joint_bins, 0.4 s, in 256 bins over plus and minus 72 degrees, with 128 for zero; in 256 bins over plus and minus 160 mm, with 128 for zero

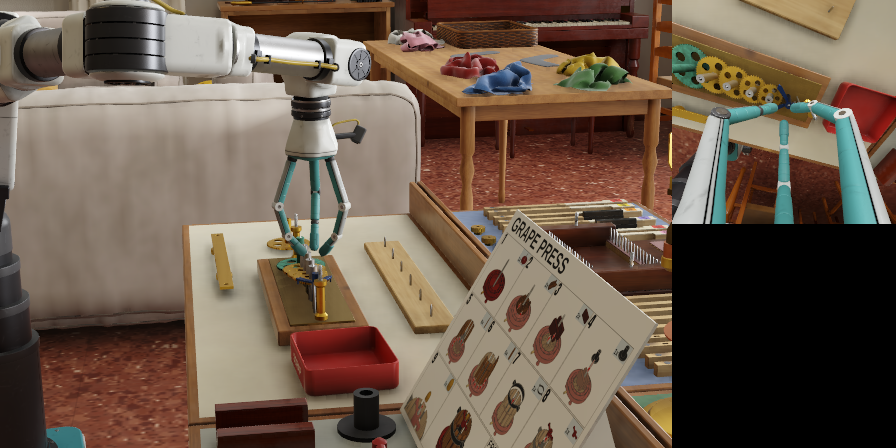R joints 123 68 -123 101 -82 80 -40, 505 -348 130, -1 0 -100, -34 -94 0, 23, tips 0 -18 200, 15 9 199, -15 9 200. Torso joints 256. Camera 84 -1964 616, 26 93 -26, 96 -28 -2

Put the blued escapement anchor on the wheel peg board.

126 128 128 128 128 127 130 33 128 128 128 128 128 128 128 128 128 128
